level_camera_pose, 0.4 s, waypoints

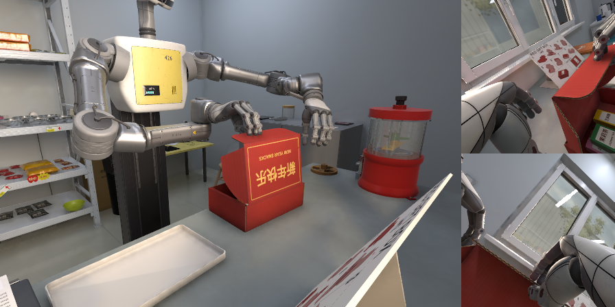R 65 128 703, 50 65 -57, 43 -76 -50, 7, tips 17 40 133, 23 62 135, 7 63 135, -11 61 132. L 246 165 784, -17 96 -23, -15 21 97, 69, tips 12 -9 134, 25 -94 135, 6 -94 135, -12 -94 131. Base. Camera 1165, 0 25 97, 100 0 0
R516532426550565443543424450007t500500500i500500500m500500500r500500500 L561541446483596477485521597069t500500500i500500500m500500500r500500500 B500500500

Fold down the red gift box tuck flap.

R515537427542576450549435442044t497482501i501523498m499522499r500521499
